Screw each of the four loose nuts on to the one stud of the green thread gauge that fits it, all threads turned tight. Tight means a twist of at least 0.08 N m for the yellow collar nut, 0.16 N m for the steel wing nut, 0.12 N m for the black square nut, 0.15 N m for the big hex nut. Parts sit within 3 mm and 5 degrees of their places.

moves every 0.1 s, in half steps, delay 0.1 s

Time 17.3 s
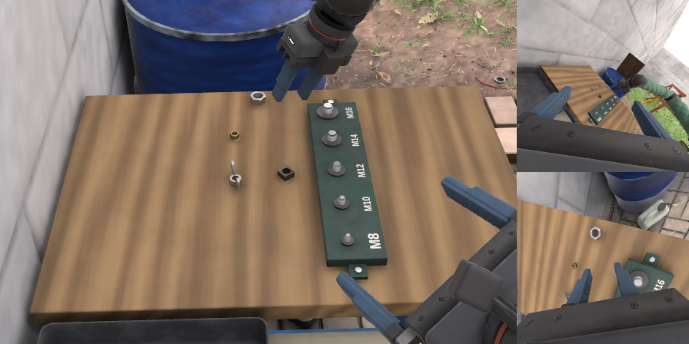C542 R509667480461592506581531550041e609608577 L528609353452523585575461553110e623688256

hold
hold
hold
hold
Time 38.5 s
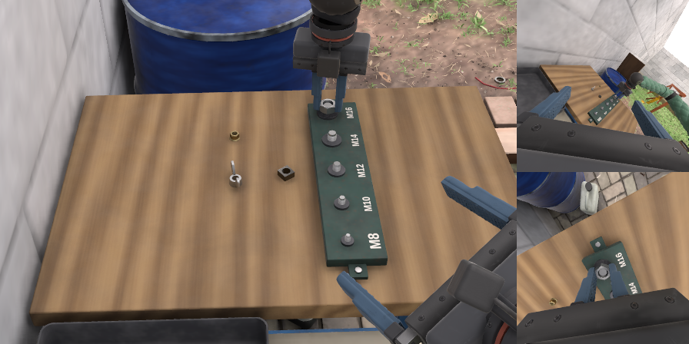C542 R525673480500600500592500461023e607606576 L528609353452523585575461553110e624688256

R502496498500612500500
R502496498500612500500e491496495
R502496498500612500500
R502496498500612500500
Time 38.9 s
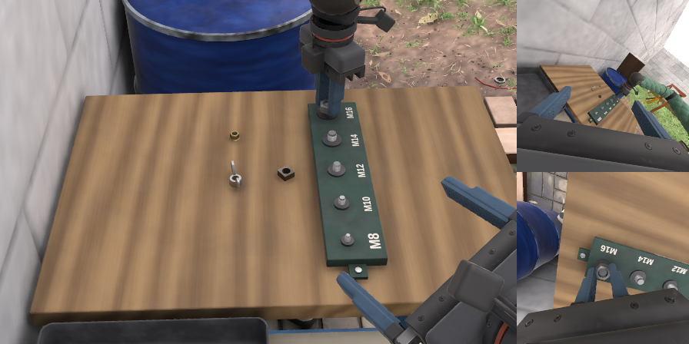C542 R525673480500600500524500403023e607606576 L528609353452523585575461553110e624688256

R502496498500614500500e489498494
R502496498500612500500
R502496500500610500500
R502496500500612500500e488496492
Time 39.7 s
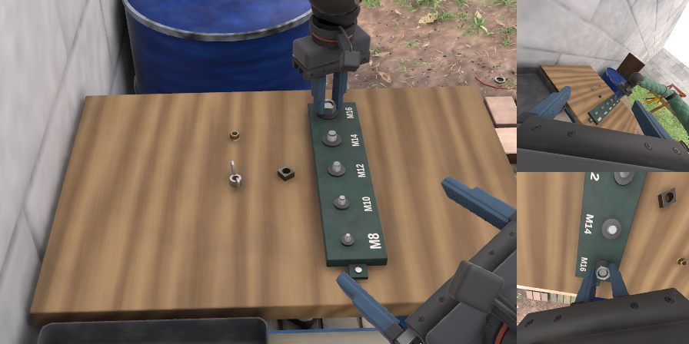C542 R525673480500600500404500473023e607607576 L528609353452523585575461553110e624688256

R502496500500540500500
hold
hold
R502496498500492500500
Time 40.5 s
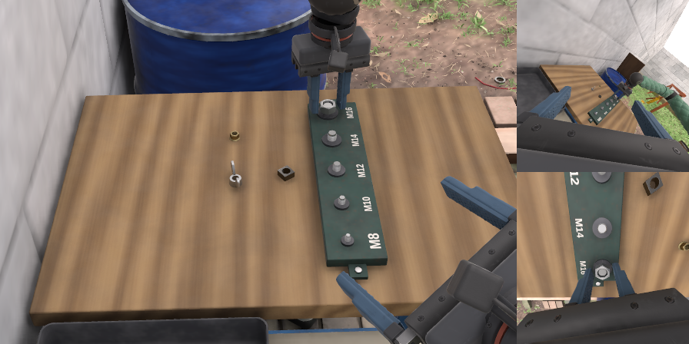C542 R525673480500600499411500455035e607606576 L528609353452523585575461553110e624688256

R502496498500388502500
R504498497500386500500
R502496500500388500500e491494495
R502496500500388500500
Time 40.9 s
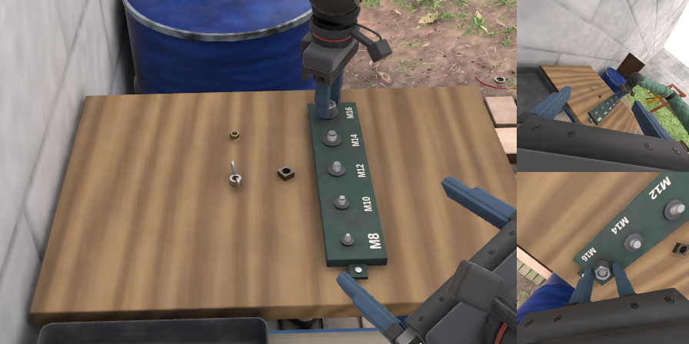C542 R525673480501600500473500404035e607606576 L528609353452523585575461553110e624688256

R502496500500390502500
R504498499500390500500
R502496500502388500500e489494494
R502496498502388500500
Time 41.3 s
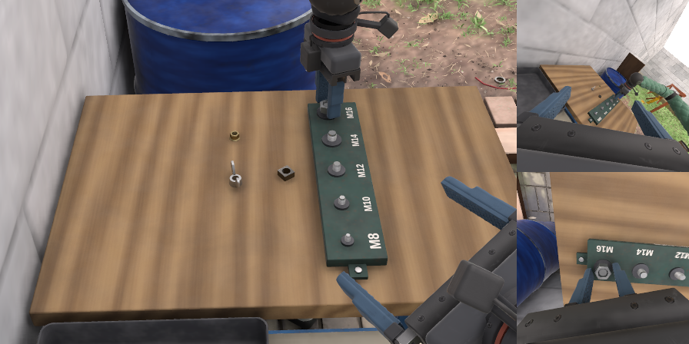C542 R525673480500600500561500421035e607606576 L528609353452523585575461553110e624688256

R502494498500390500500
R502496500500388500500e491496495
R502498500500390500500
R504496497500386500500
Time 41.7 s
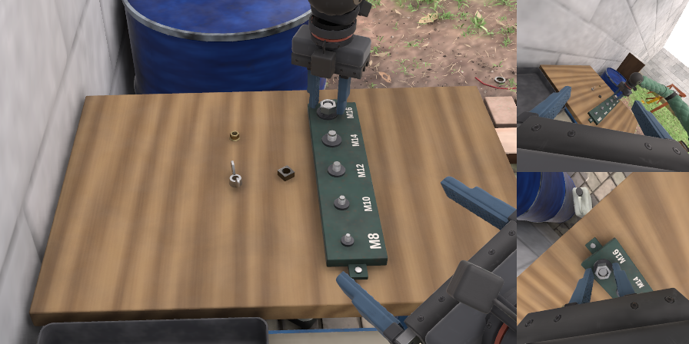C542 R525673480500600500600500492035e607606576 L528609353452523585575461553110e624688256

R504498499500388500500e493498497
R502496500500390500500
R502494498500388500500
R502496498500388500500
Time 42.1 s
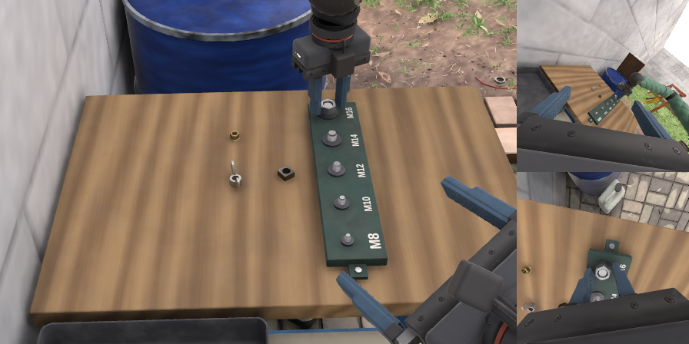C542 R525673480500600500580500560035e607607576 L528609353452523585575461553110e624688256

R502498500500386500500e491496495
R502498500500388500500
R502494498500388500500
R504496497500390500500e491498495
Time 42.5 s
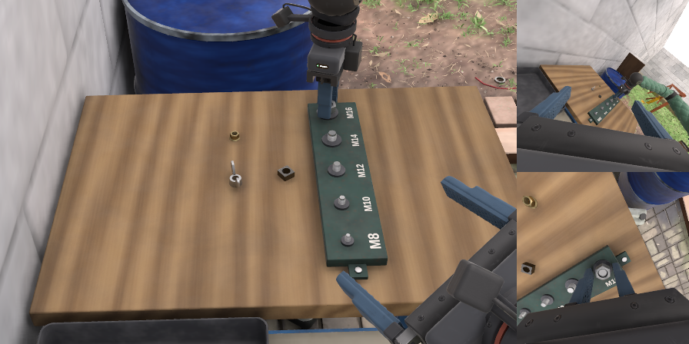C542 R525673480500600500509500600035e607607576 L528609353452523585575461553110e624688256

R502496500498406500500
R502496500498428500500
R504498499500462500500
hold
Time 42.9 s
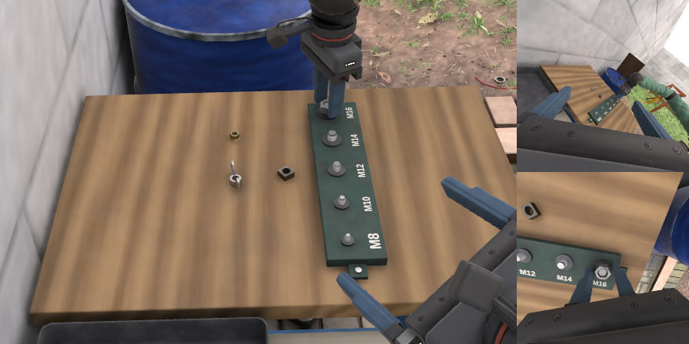C542 R525673480500600500450501586035e607607576 L528609353452523585575461553110e623688256

R502496498
R502496498500500502465
hold
R502496500
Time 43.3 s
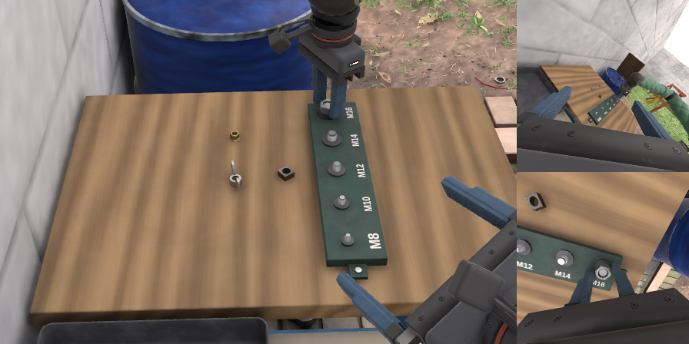C542 R525673480500600500447500585030e607607576 L528609353452523585575461553110e624688256

hold
hold
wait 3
R502496500500546500500
R502496500500590500500e491492495
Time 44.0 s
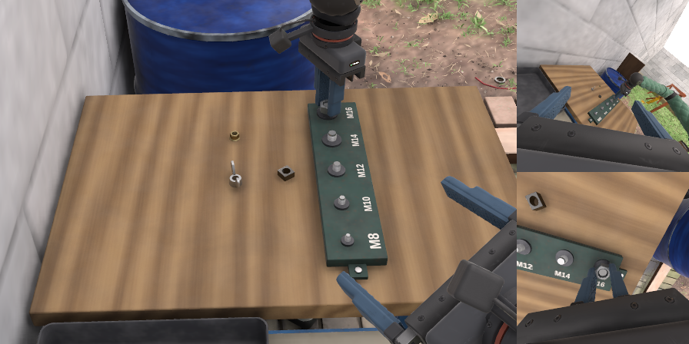C542 R525673480500600500459500591023e607607576 L528609353452523585575461553110e624688256

R502496500500606500500
R502496498500608500500
R502496498500608500500
R502496498500610500500e489494494
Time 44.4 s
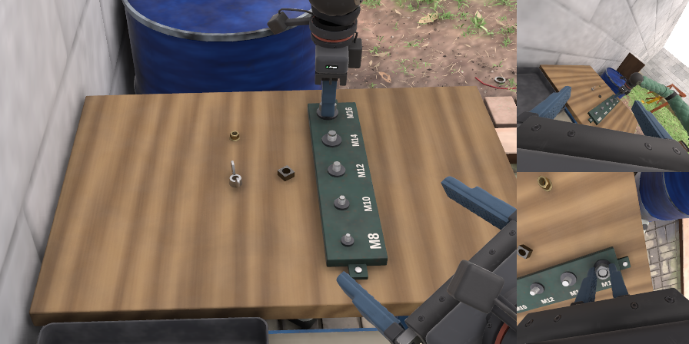C542 R525673480500600500528500596023e607607576 L528609353452523585575461553110e624688256

R502496500500606500500
R502496500500606500500
R502496500500608500500e488494492
R502496498500610500500
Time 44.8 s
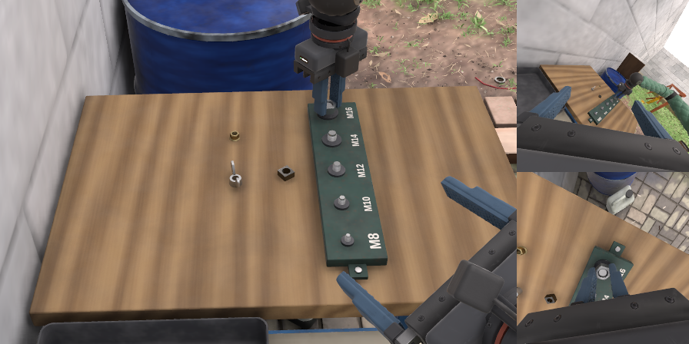C542 R525673480500600500588500548023e607606576 L528609353452523585575461553110e624688256

R502496498500610500500
R502496498500608500500
R502496500500608500500e491496495
R502496500500608500500
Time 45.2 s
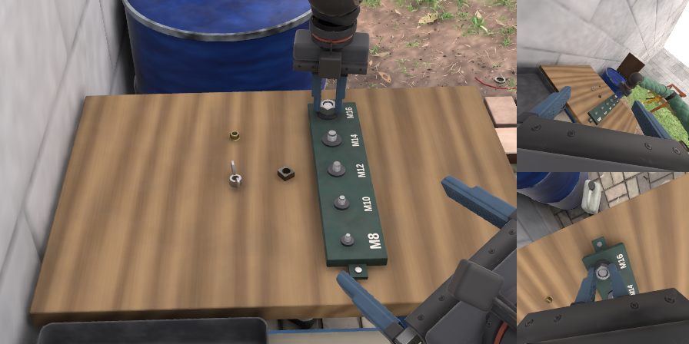C542 R525674480500600500595500469023e607606576 L528609353452523585575461553110e623688256

R502496498500610500500
R502496498500608500500
R502496498500608500500e489496494
R502496498500608500500
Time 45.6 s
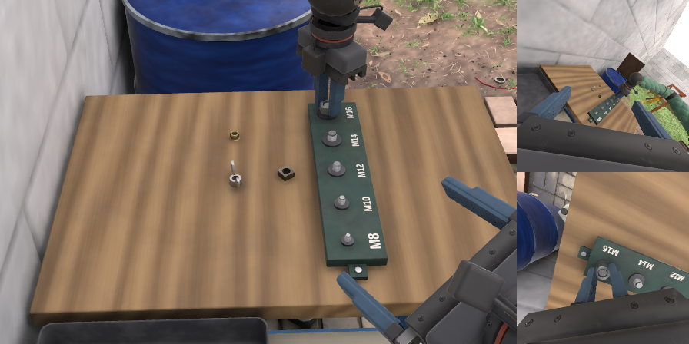C542 R525674480500600500543500410023e607607576 L528609353452523585575461553110e624688256

R502496500500608500500
R502496500500606500500e488496492
R502496500500582500500
R502496498500552500512
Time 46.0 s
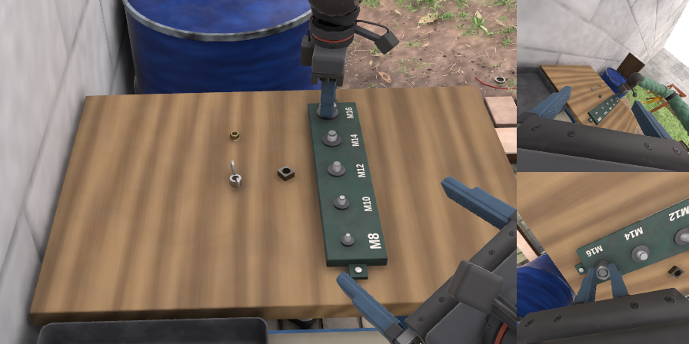C542 R525674480500600500468500405023e607606576 L528609353452523585575461553110e624688256

R502496498500526500500
hold
hold
R504496499500492500500
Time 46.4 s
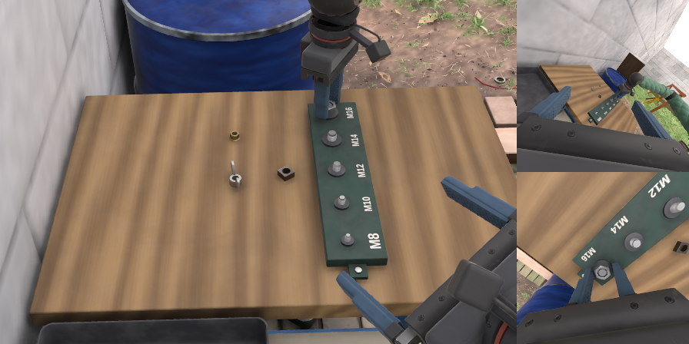C542 R525674480500600499452500412035e607606576 L528609353452523585575461553110e624688256

R504496499500454500500
R502496500500414500500e489498494
R502496500500396500500
R502496498500394502500e491494495
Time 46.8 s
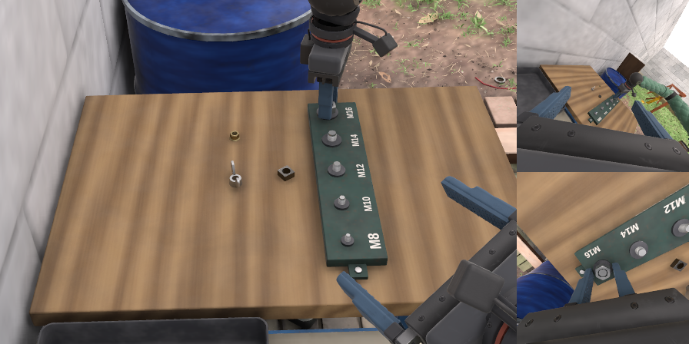C542 R525674480501600499492500400035e607607576 L528609353452523585575461553110e624688256

R504498497500390502500
R502496500502392500500
R502496500502392500500
R502496498500392500500e491494495
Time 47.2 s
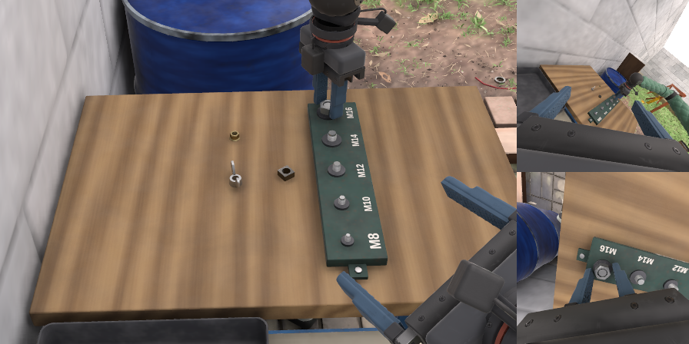C542 R525674480500600500567500426035e607607576 L528609353452523585575461553110e624688256

R502496500500392500500
R502494500500390500500
R504496499500390500500
R504498499500390500500e491494495
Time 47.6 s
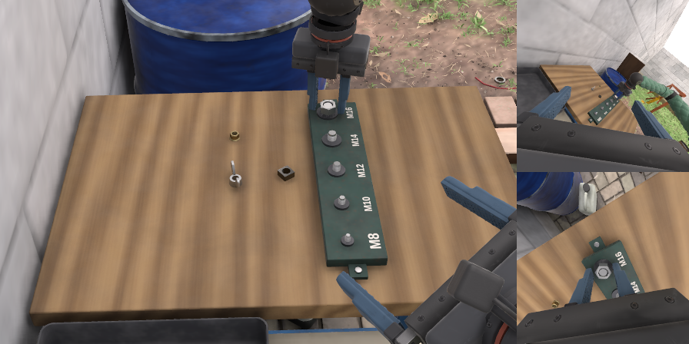C542 R525673480500600500600500497035e607607576 L528609353452523585575461553110e623688256

R502498498500392500500
R502496498500392500500
R502498500500392500500
R502496500500392502500e491496494
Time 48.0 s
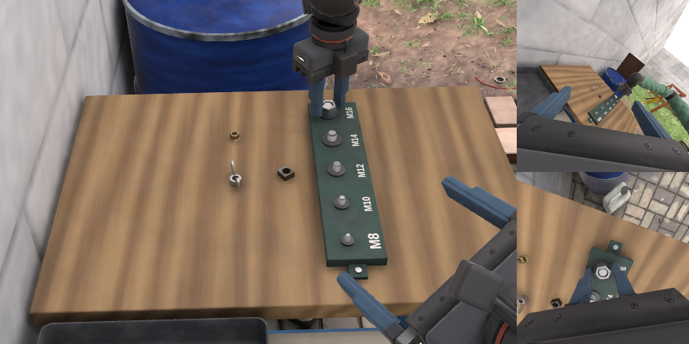C542 R525674480500600500564500577035e607607576 L528609353452523585575461553110e624688256

R502496500500392502500
R502494498500394500500
R504496497500392500500
R502496498500396500500e489498494
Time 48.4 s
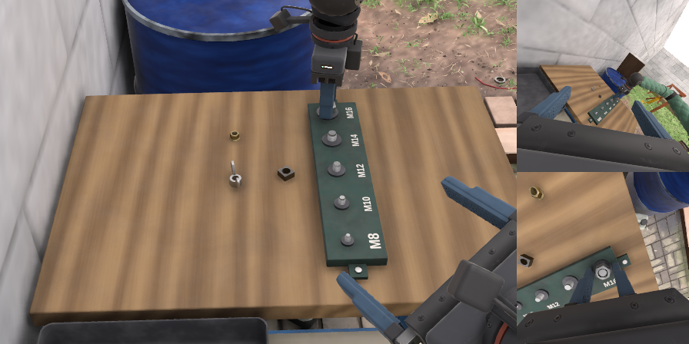C542 R525674480500600500489500599035e607607576 L528609353452523585575461553110e624688256

R502496500500420500500
R502496500500448500500
R504498499500474500500
hold
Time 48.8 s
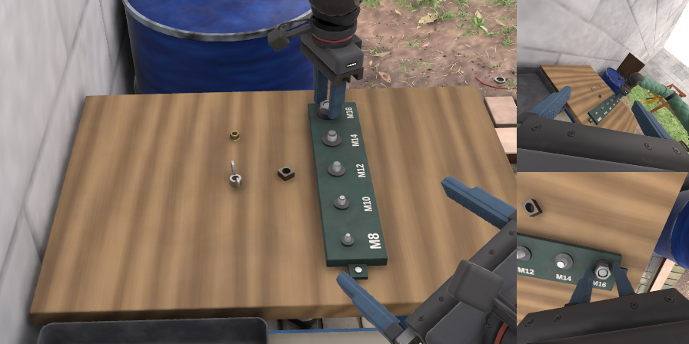C542 R525674480500600500449500586035e607607576 L528609353452523585575461553110e624688256

hold
R502496498500500500465
hold
R502496500
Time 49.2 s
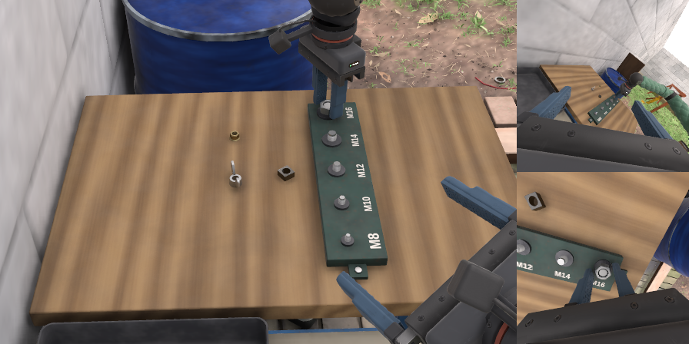C542 R525674480500600500448500585024e607607576 L528609353452523585575461553110e624688256

hold
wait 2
R502496500500546500500e488490492
R502496500500592500500
R502496500500610500500
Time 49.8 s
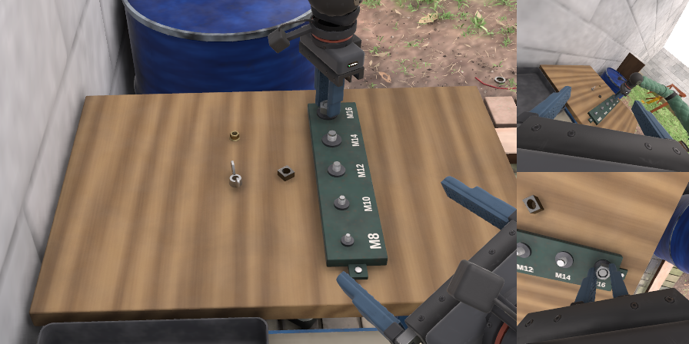C542 R525674480500600500469500595023e607606576 L528609353452523585575461553110e623689256

R502496500500612500500
R504496499500610500500e491496495
R504496497500612500500
R502496498500614500500
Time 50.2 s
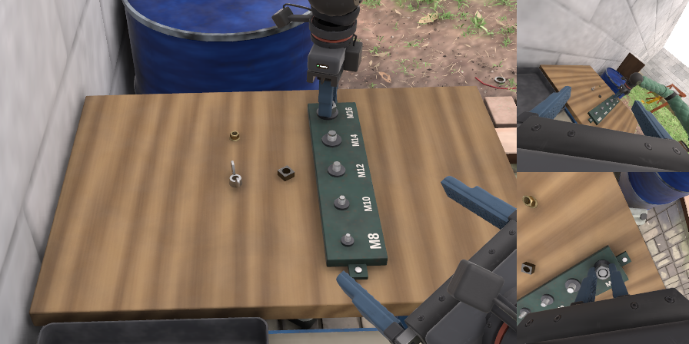C542 R525674480500600500549500587023e607606576 L528609353452523585575461553110e624688256

R502496498500610500500e489496494
R502496498500610500500
R502496498500610500500
R502496498500612500500e489498494
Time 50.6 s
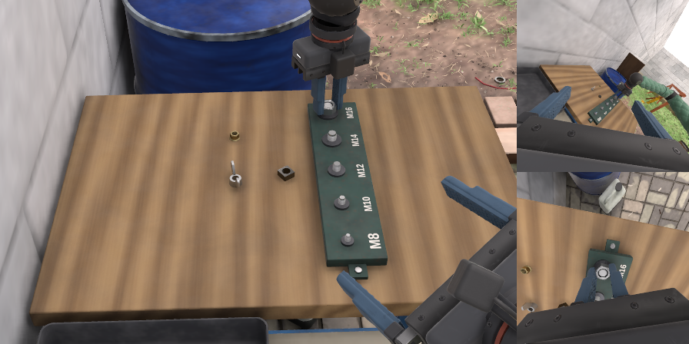C542 R525674480500600500597500523023e607607576 L528609353452523585575461553110e624688256

R502496498500612500500
R502496498500612500500
R502496498500610500500e491494495
R502496498500610500500
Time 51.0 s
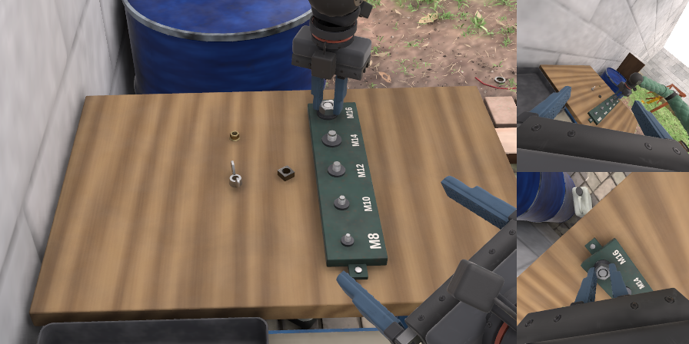C542 R525674480500600500576500436023e607606576 L528609353452523585575461553110e624688256

R502496498500614500500
R502496498500612500500
R502496498500610500500e491494495
R502496498500614500500
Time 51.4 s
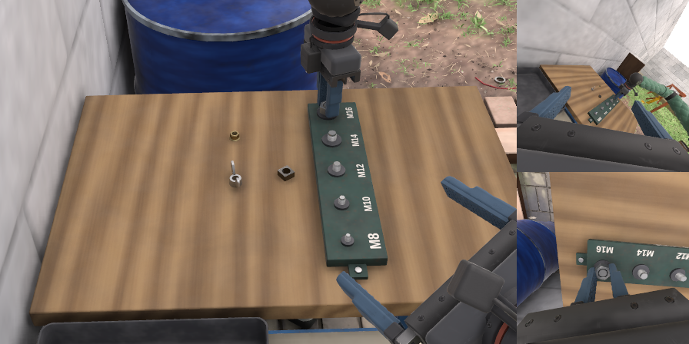C542 R525674480500600500514500401023e607606576 L528609353452523585575461553110e624688256

R502496498500612500500
R502496500500612500500e491496495
R502496500500608500500
R502496500500586500500
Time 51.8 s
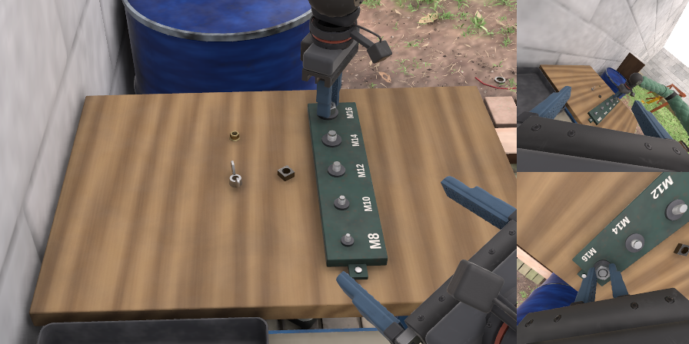C542 R525674480500600500430500429023e607606576 L528609353452523585575461553110e624688256

R502496500500564500500
R502496500500560500500
R502496500500564500500
R502496500500560500500e488490492
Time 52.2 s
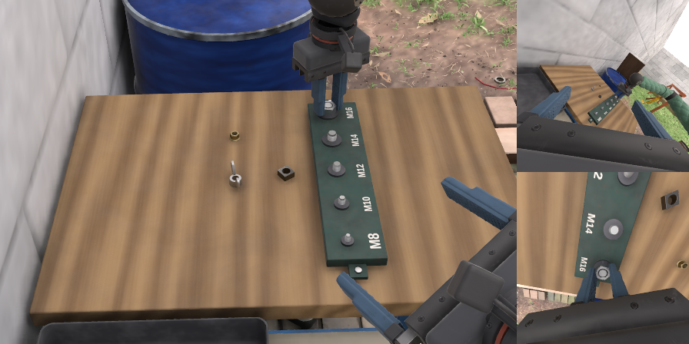C542 R525674480500600500406500465023e607607576 L528609353452523585575461553110e624688256

R502496500500550500500
R502496500500538500500
R502496500500526500500
R502496500500514500500
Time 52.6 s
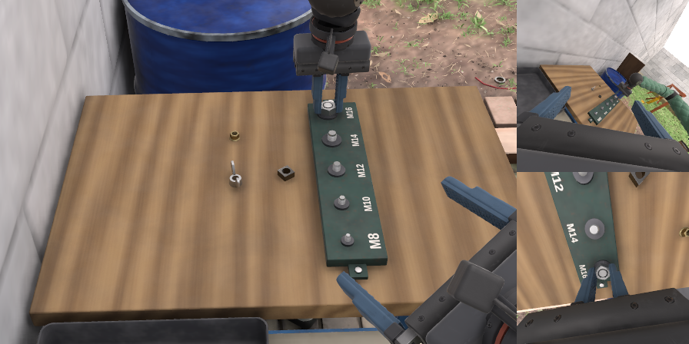C542 R525674480500600500400500498023e607606576 L528609353452523585575461553110e623688256

hold
hold
R502496500500502500512
hold
hold
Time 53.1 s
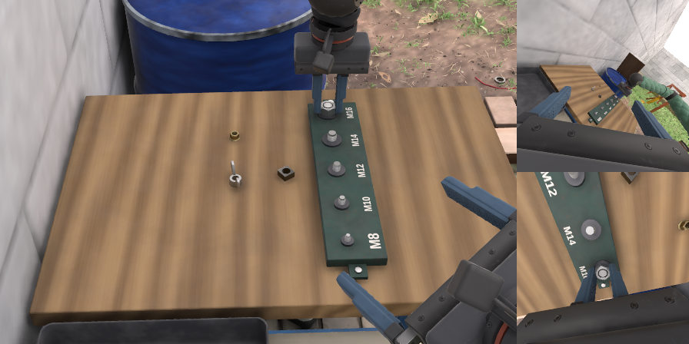C542 R525674480500600500400500500029e607606576 L528609353452523585575461553110e623688256

hold
R504494497
R504476497
R501458496500494500500
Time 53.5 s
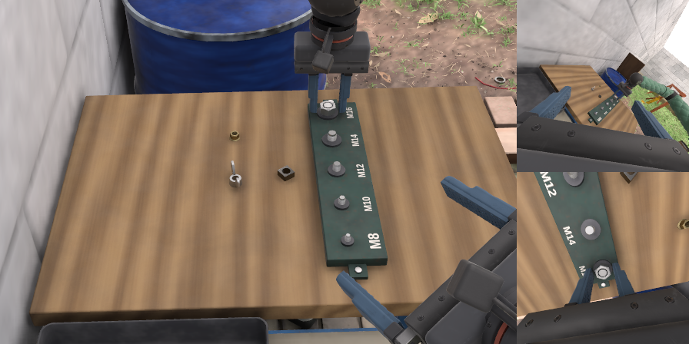C542 R525672480500600500400500501035e608606576 L528609353452523585575461553110e623688256

R499458492501468504500
R496468487502440510500
R493472481502424512500
R492476477504420511500e482488489
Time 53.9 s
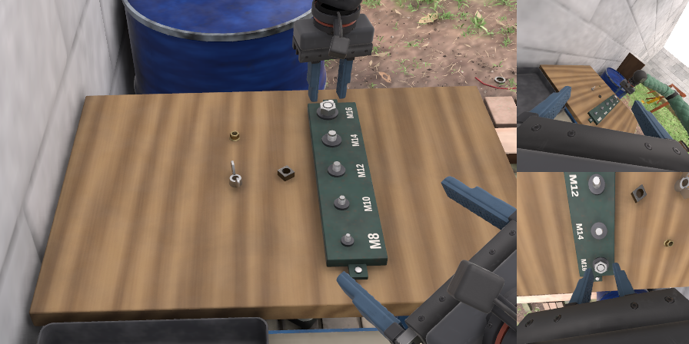C542 R524665478495600499407495464035e607605576 L528609353452523585575461553110e624688256

R492482475506420511500e479484487
R491486473508418513500
R492492475510420512500
R490494477510420512500
